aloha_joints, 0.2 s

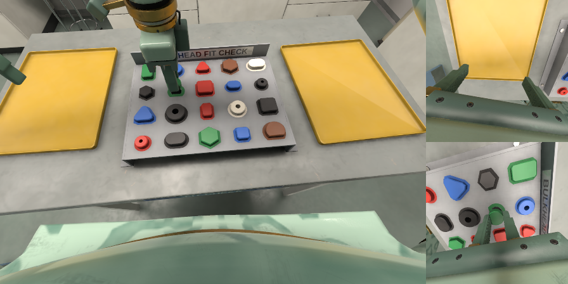R joints 122 0 -98 87 -103 100 -39, 466 74 80, 0 1 -100, 100 6 0, 25. L joints 136 77 -100 115 155 -133 81, 429 384 146, -1 0 -100, -14 -99 0, 110. Torso joints 199. Base. Head -2 66. Camera 190 -2 358, 41 -2 -91, -4 -100 0
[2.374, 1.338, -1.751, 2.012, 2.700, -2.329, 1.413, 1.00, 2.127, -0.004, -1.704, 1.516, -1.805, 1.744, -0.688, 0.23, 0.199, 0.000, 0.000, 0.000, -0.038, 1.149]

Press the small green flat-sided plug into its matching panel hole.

[2.374, 1.338, -1.751, 2.011, 2.700, -2.329, 1.413, 1.00, 2.119, -0.001, -1.707, 1.523, -1.810, 1.736, -0.680, 0.00, 0.199, 0.000, 0.000, 0.000, -0.038, 1.148]
